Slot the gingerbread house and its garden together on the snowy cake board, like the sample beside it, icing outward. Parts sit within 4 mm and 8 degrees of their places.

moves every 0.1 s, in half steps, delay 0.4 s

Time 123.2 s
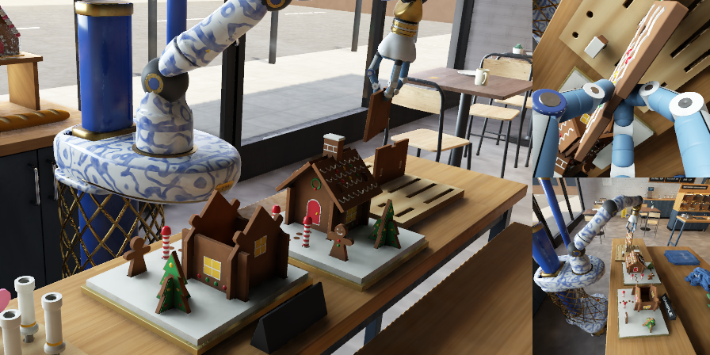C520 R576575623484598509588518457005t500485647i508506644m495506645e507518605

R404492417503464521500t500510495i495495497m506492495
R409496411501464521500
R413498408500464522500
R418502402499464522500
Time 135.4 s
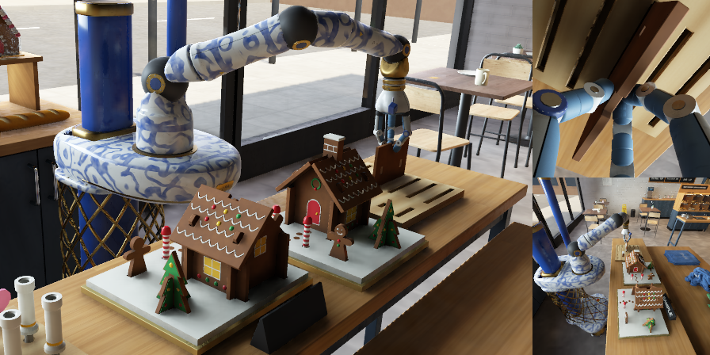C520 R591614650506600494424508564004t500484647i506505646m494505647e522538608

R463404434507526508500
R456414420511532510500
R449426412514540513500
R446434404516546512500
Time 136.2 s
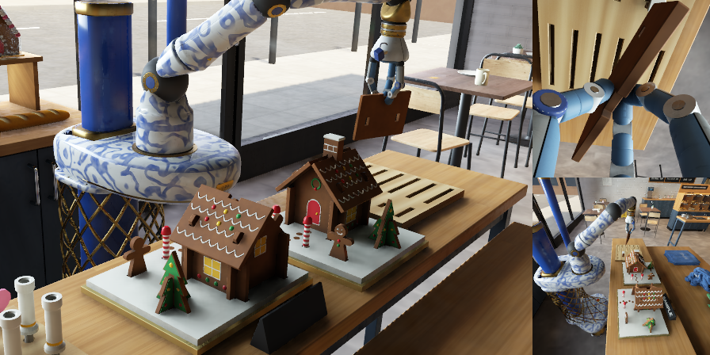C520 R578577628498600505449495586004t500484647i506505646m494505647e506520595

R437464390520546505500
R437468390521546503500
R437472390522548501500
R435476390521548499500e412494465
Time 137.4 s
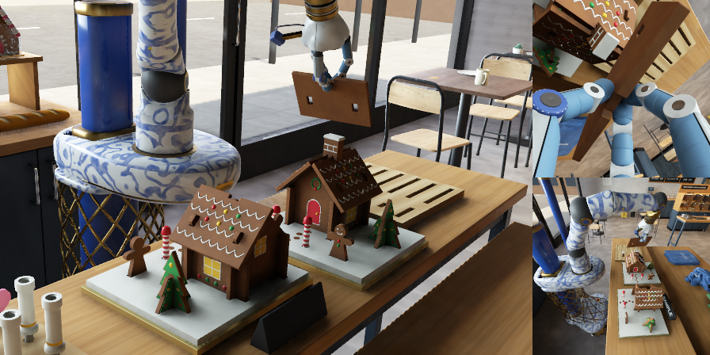C520 R539557562522589541540453579004t500484647i506505646m494505647e451509568

R443568415
R443572420
R447574426499500502500
R452570433
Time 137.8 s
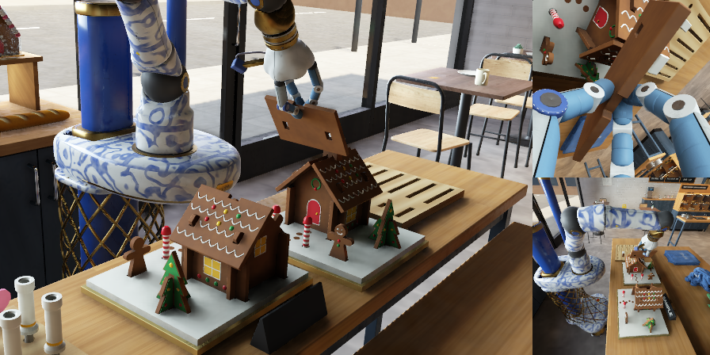C520 R523569538532585543551447568004t500485647i506505646m494505647e439514562

R459560445
R469548459
R480532473
R490518484
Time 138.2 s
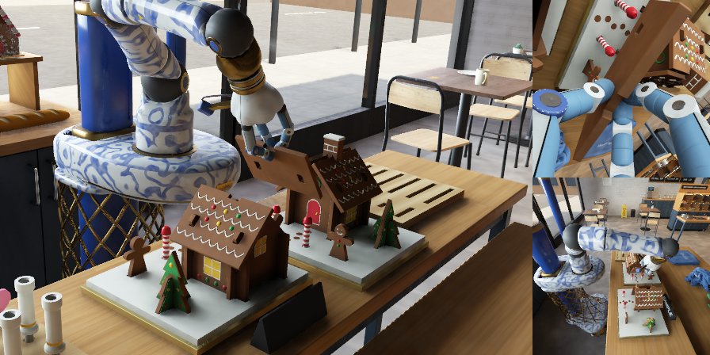C520 R510585520532584543551446567004t500485647i506505646m494505647e434525553

R496508494
hold
hold
hold
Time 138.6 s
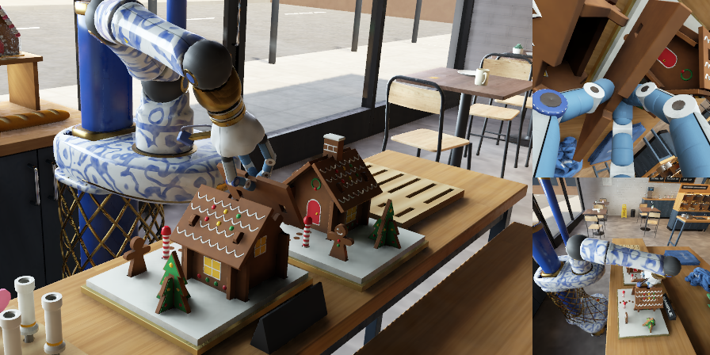C520 R504595512532585543551447567004t500485647i506505646m494505647e433533549

hold
hold
R499500497
R495504496498498499500
R494506493
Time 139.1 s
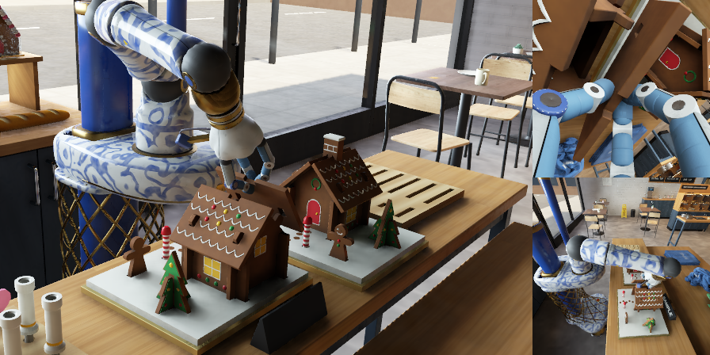C520 R504595512532585542551447568004t500485647i506505646m494505647e433533548

R494506493
R496508494
R495508496
R495504496
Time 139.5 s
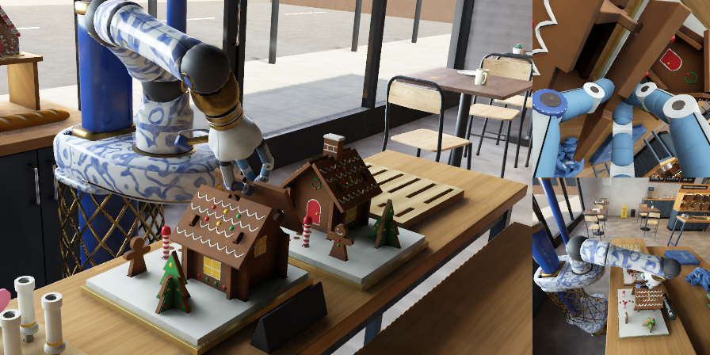C520 R503596511532585542550447568004t500485647i506505646m494505647e433534548

hold
R500500500
R500500500
hold
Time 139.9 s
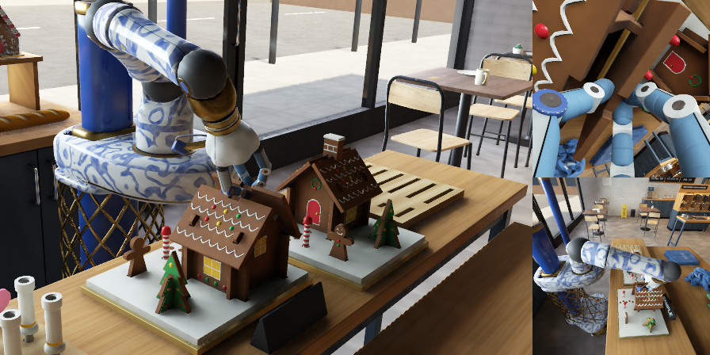C520 R502598509532585542550447568004t500485647i506505646m494505647e433535547

hold
R499500497499500502500
R497504496t500508496i493495495m508494495
Rt500503499i497498499m503498499
Rt500499500i501500500m499500500
R500500500t500499500i501500500m499501500
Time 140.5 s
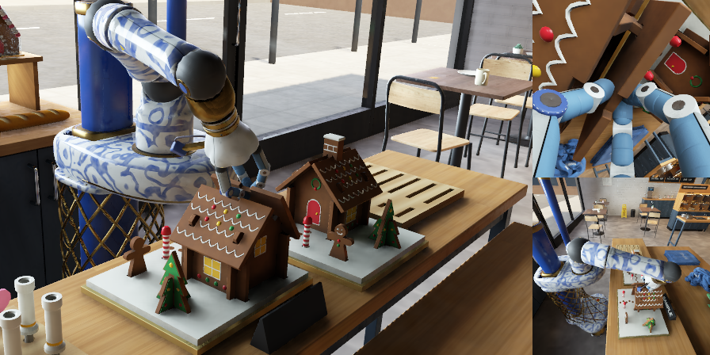C520 R502598509532585542550447569004t500485647i506505646m494505647e433535547

Rt500498500i502501500m498501500
Rt500498500i502501500m498501500
Rt500494500i507503500m494503500
Rt500492499i510504499m491504499
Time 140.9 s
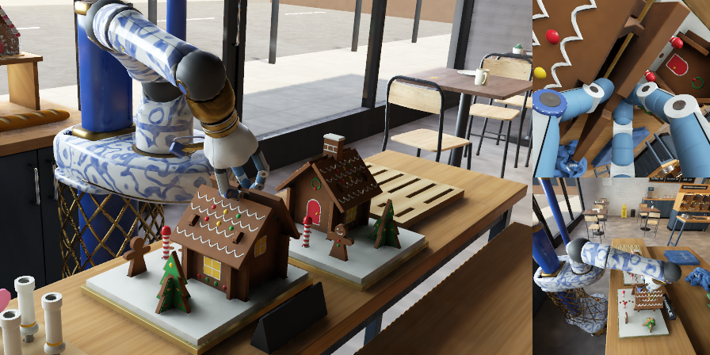C520 R501598509531585542551448569007t500483648i507506647m493506647e433535547

Rt500491500i508503500m492503500
Rt500492500
R499502497499500502500t500492501
R501504503490502506500m499500500
R505504509483502512500t500493502
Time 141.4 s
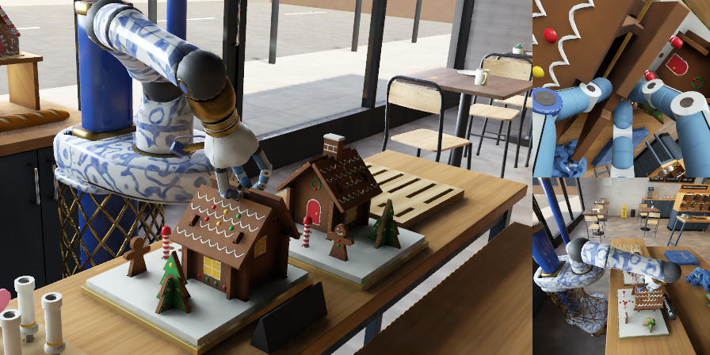C520 R502598509531586542551448569015t500482646i512508646m488508647e433535547

R504504506480500515500t500494502
R503504504479500517500
R500504500478500518500t500499501e510468520
R496502498479500517500t500501500
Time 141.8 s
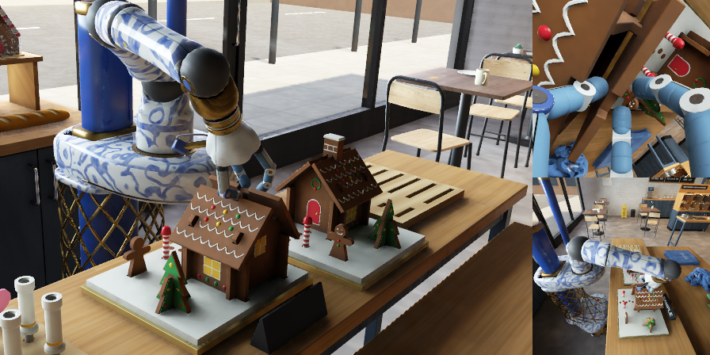C520 R502598509529588538552452570025t500478645i517510647m483510647e433533548

R495498496481500511500t500503500
R496496494487500509500t500503500
R494492490t500504499
R492490489
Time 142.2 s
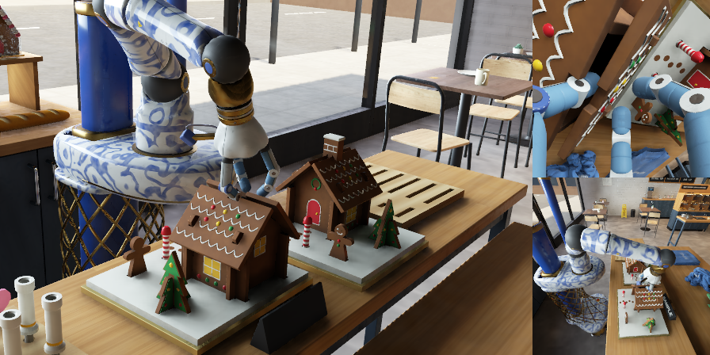C520 R502600510517596524558471576029t500472647i517510647m483510647e436525553

R493492492t500503499
Rt500502500
R502500501
Rt500502500
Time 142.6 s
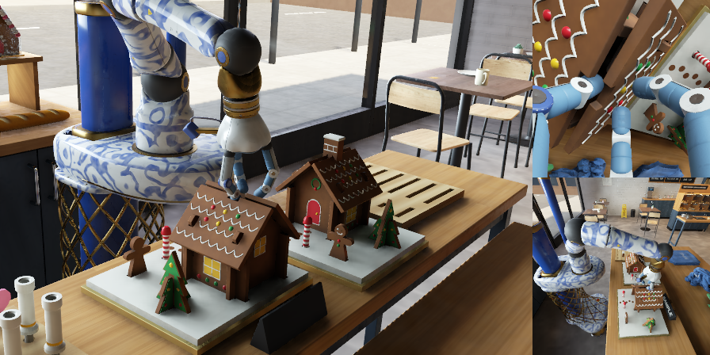C520 R501599508510599514559483579027t500475647i517510647m483510647e438522555

R500496500t500503500
R500484500
R501470503
R505454513
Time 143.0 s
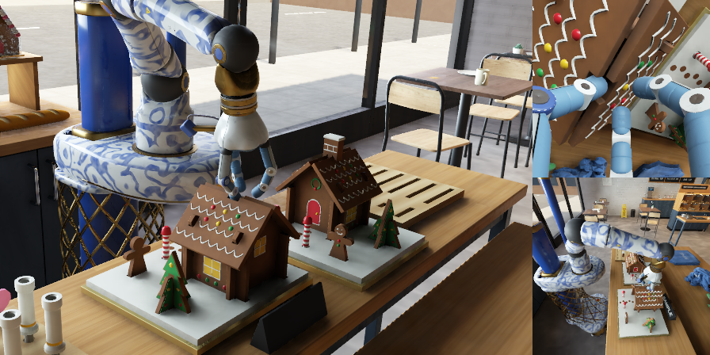C520 R500598507510598514559483579025t500478647i517510647m483510647e438522555

R514442527500502500500t500497500i502501500m497501500
R530442558499508502500t500491500i507504500m493504500
R543452587499516502500t500487500i511506500m489506500
R550464605499526502500e509444564
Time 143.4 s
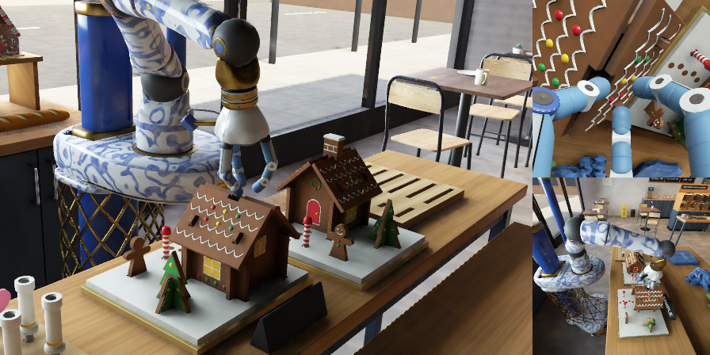C520 R500595507510598514559483579023t500481647i517510647m483510647e438520556

R555476612497534501500e515446571
R557482618496542503500
R557486618498548504500m499501500
R558490616500552504500
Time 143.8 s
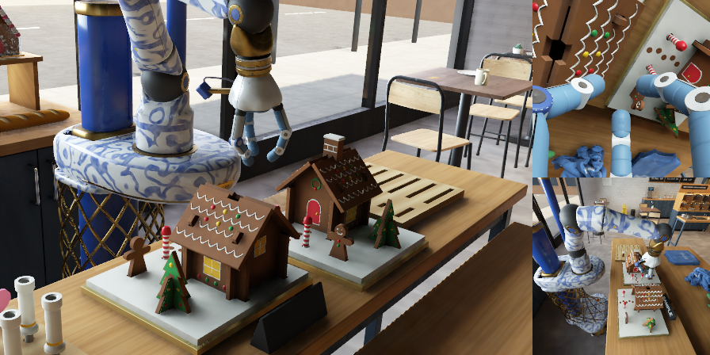C520 R507583519510599512565484575036t500473647i522513647m478513647e440511565

R556494615500552504500
R557498618498552504500
R558500616500552504500
R559506614500552504500
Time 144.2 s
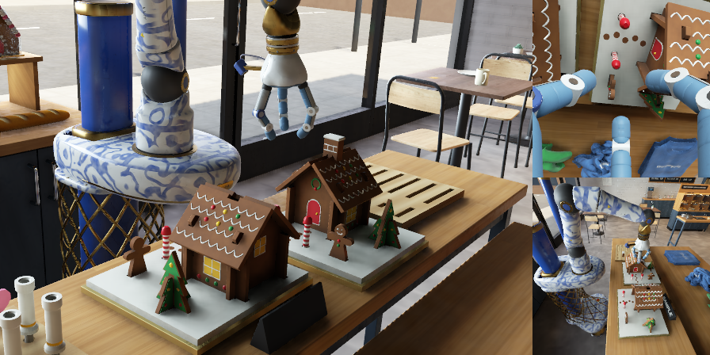C520 R519578544511599506585488552048t500467647i528516647m472516647e445499584

R558512611500552504500
R558518616503552504500
R557526613503550504500
R555538608503550504500e566522478
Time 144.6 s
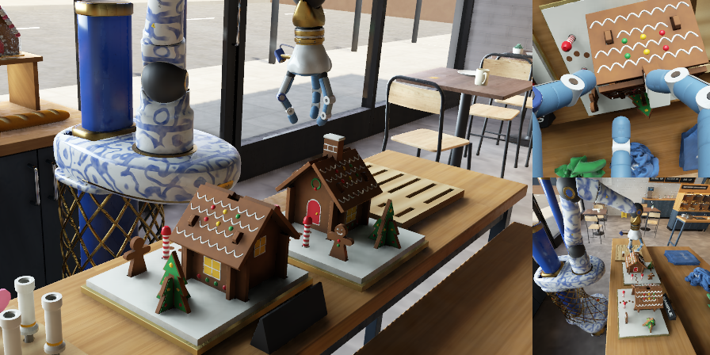C520 R532578570508600501599492514049t500467647i528516647m472516647e454493599

R555552603503550504500
R548566591504544502500
R540578579504538502500
R531588561504530502500
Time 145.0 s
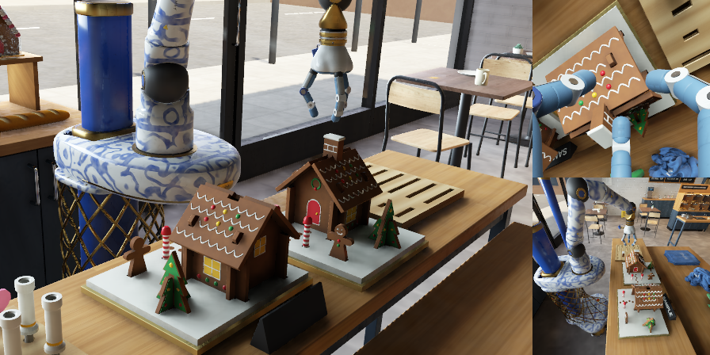C520 R545582595504600499597496475049t500467647i528516647m472516647e464495600

R522592542503520499500
R513584524501512498500
R506572512501506498500
R503552504
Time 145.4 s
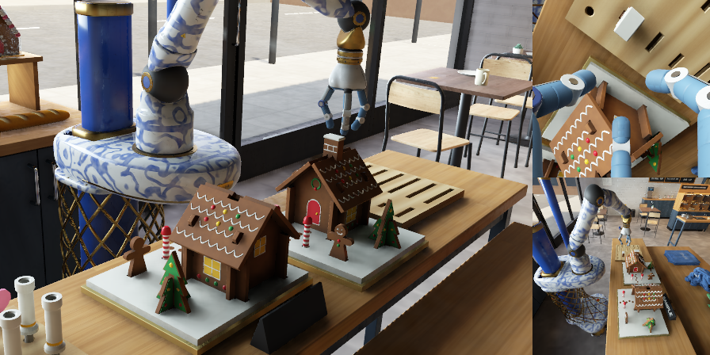C520 R555596616500600500583500444049t500467647i528516647m472516647e482502597

R500530500
R498512499
hold
R501500498
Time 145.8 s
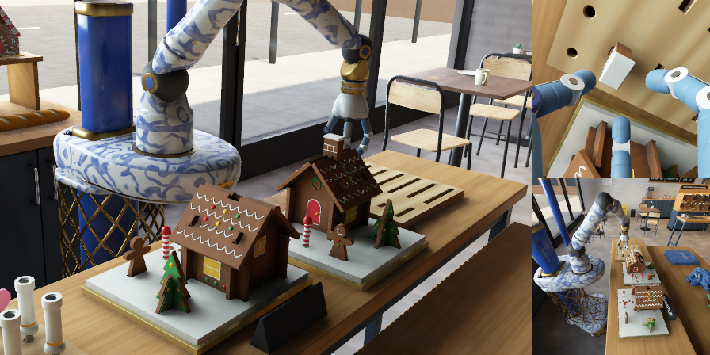C520 R559615623499600500577501436049t500467647i528516647m472516647e494509598

hold
R500502500e502504492
R498510499
R498522499500498500500t500503500i498499500m502499500
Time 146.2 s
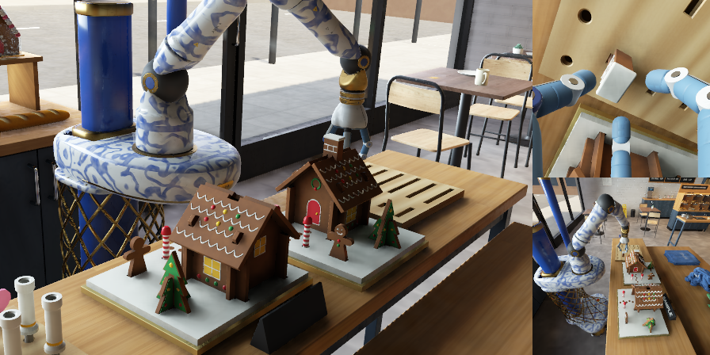C520 R559619623500600501577500436049t500467647i528516647m472516647e496510597

R499530502t500503499i496498499m504498499
R500530500t500502500i498499500m502499500
R501524498t500505500i496498500m504497500
R500516500i496498500m504498500
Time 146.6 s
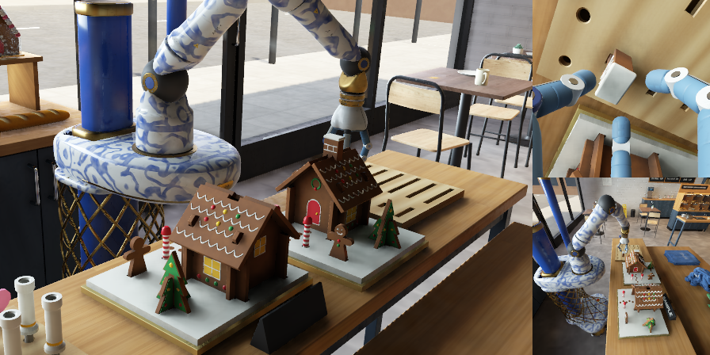C520 R559620623500600501577500436049t500467647i528516647m472516647e496511596

Rt500505500i496498500m504498500
R500500500t500505500i496498500m504498500
Rt500505500i496498500m504498500
Rt500505500i496498500m504498500
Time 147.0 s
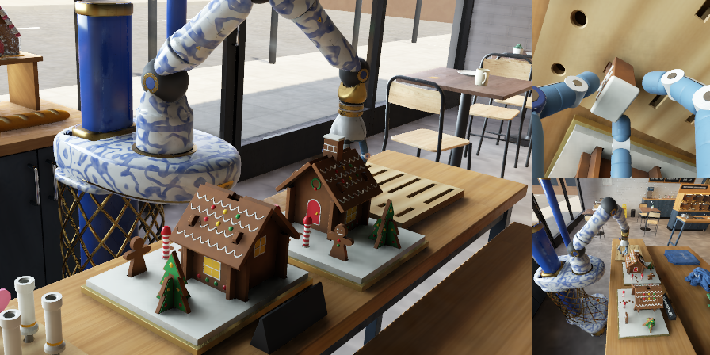C520 R559627623500600501577500436041t500472646i525514646m475514647e499514596

Rt500499500i496498500m500499500
Rt500502499i497498499m503498499
Rt500506497i493496496m507495496
Rt500509497i493495496m509494496
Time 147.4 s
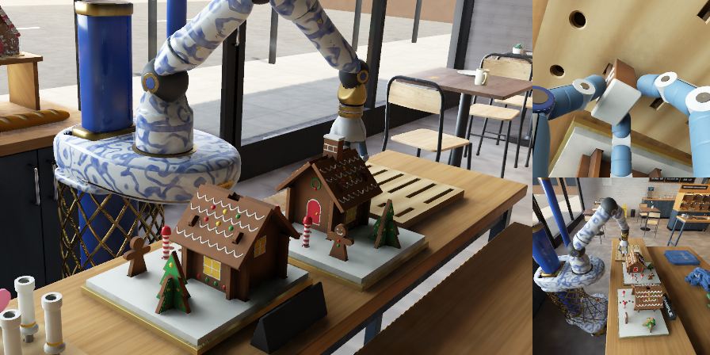C520 R559627623500600501577500436031t500477647i520512647m479512647e500514596

Rt500507497i495496497m505496497
Rt500507498i496495498m503497499
R500496500
R500486500m502496499
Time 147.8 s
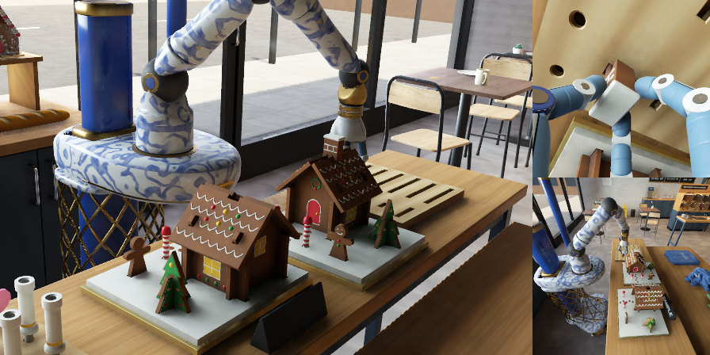C520 R559627623500600501577500436026t500477646i518511646m483511645e500514596

R500468500
R499440497
R498414495t500508497i496493498
R493394488t500509496i495492497m504495498
R488384479t500510496e441462503
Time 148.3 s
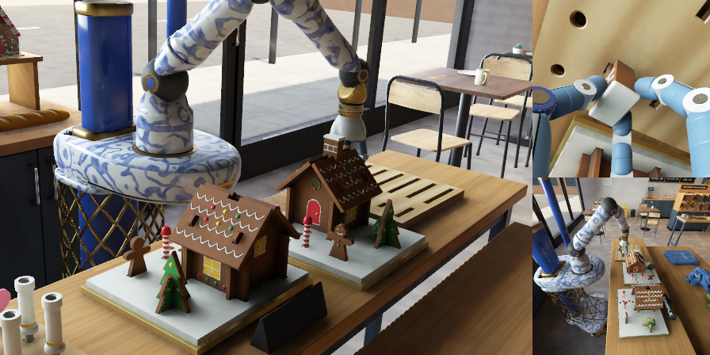C520 R559626623500600501577500437026t500478647i518511646m484511645e499513596

R483382465i494491496m505494498e437464503
R478390454e437466508
R469400439
R463414425499498502500m504494497
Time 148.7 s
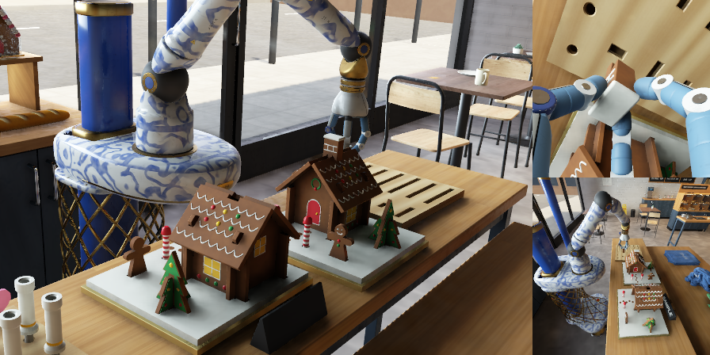C520 R558608621501600501577500436025t500478647i517511646m483510645e490506598

R456430411
R452442400499498502500
R448458394499496502500
R445472388501496503500m503494498
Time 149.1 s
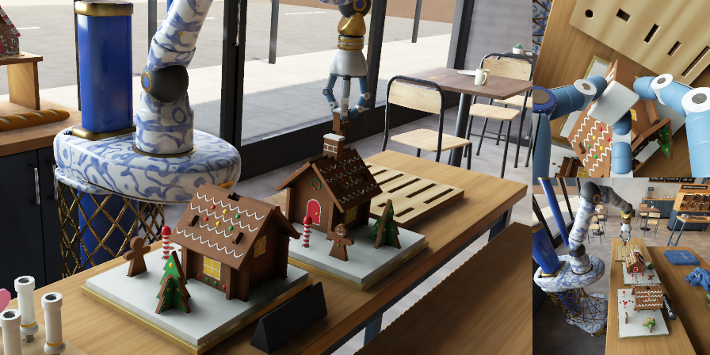C520 R553583611501600501577500437025t500478647i518510646m484510646e475498600

R445486388499496502500
R445496388499496502500
R445502388499496502500
R446508386499496502500e485506462
